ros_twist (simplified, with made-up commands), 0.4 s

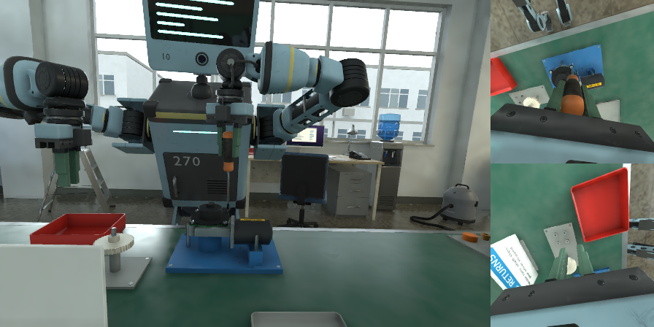R 442 -249 187, 0 0 -100, -100 2 0, 19. L 363 99 252, 0 0 -100, 47 88 0, 29. Base. Camera 995 108 318, -99 5 -15, 5 100 4

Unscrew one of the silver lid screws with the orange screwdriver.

right_twist: {linear: {x: 0.000, y: 0.000, z: 0.000}, angular: {x: 0.00, y: 0.00, z: 0.00}}
right_gripper: {position: 0.019}
left_twist: {linear: {x: 0.004, y: 0.007, z: 0.000}, angular: {x: 0.01, y: 0.02, z: -2.22}}
left_gripper: {position: 0.000}
cmd_vel: {linear: {x: 0.000, y: 0.000}, angular: {z: 0.000}}
